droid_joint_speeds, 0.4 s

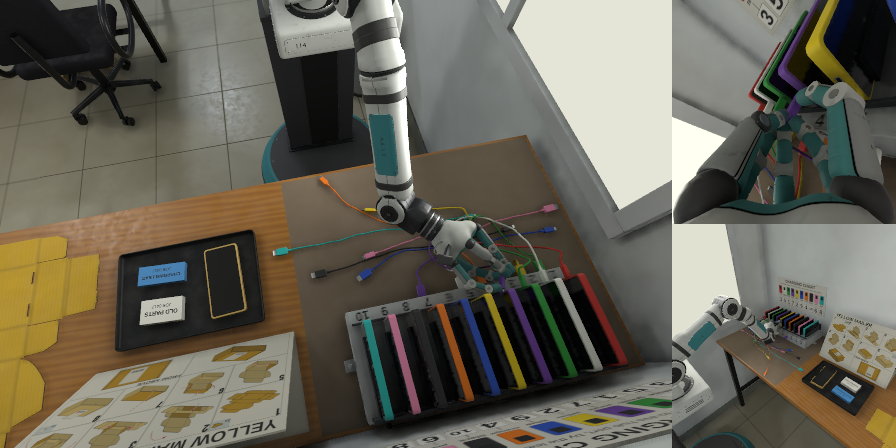R joints -8 61 87 -43 -60 -144, 815 252 920, 72 69 -8, -23 12 -97, 0, tips 0 -5 147, 35 -12 146, 8 7 147, -2 4 149, -10 -3 152. Torso joints 654. Base. Camera 929 -98 1599, -38 6 -92, 20 98 -2

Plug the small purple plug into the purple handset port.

[0.01, -0.01, 0.03, 0.00, -0.02, -0.01, 1.00, 0.000, -0.004, 0.002, 0.007, -0.002, 0.003, 0.003, 0.003, 0.004, -0.004, 0.005, 0.003, -0.007, -0.001, 0.004, 0.000, 0.000, 0.000, 0.000]
